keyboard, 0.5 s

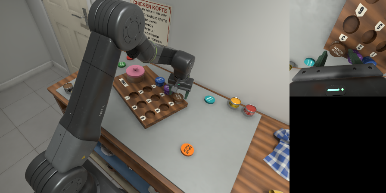R 176 614 617, 7 99 16, -92 0 39, 69. Base. Camera 701, 0 71 70, 100 0 0

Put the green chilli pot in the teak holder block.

> a88 r29 w19 q4
